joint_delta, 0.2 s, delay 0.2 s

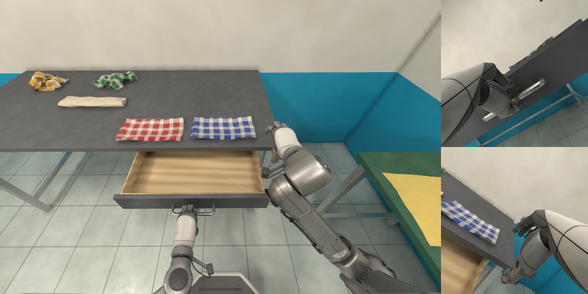R joints 11 24 -34 138 -18 -81 42, 548 -177 931, 50 1 -87, 87 2 50, 89, tips 10 -2 134, 25 103 135, 7 103 135, -12 104 132. L joints -14 27 -57 106 -86 -55 101, 397 100 711, 69 0 -72, -72 -1 -69, 0, tips 17 -43 133, 26 -56 136, 6 -53 135, -11 -58 131. Torso joints 691. Base. Head 0 48. Camera 134 0 1387, 67 0 -75, 0 -100 0

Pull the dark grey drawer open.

R500500500501499500500500t500500500i500500500m500500500r500500500 L474504492524504495475500t499483493i495517492m500503499r500504498 E499500
